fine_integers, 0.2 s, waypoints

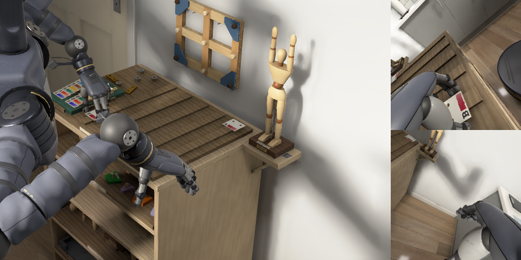R 341 -359 257, 0 0 -100, 94 34 0, 96, tips 15 -12 123, 21 106 124, 4 106 125, -13 107 122, -28 104 102. L 259 383 33, 0 0 -100, -49 87 0, 60, tips 15 -9 125, 24 -84 125, 6 -84 126, -10 -40 66, -21 -39 59. Base. Camera 126 -1453 1109, 21 82 -53, 97 -23 4
34102,-35949,25685,18011,25709,6,9600,1495,-1205,12306,2111,10565,12424,395,10632,12532,-1254,10668,12163,-2815,10435,10223,25909,38344,3270,7869,-30408,-17,6019,1508,-909,12453,2393,-8424,12540,629,-8433,12554,-956,-3971,6552,-2135,-3869,5938,0,0,0

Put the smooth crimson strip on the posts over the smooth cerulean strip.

34052,-36024,25638,18021,25693,-65,9600,1492,-1200,12307,2113,10562,12425,393,10631,12533,-1256,10665,12164,-2816,10434,10224,25921,38337,2911,7873,-30402,-24,5345,1508,-1409,12453,2392,-7925,12540,628,-7924,12545,-957,-3961,6470,-2117,-3870,5945,83,0,-3
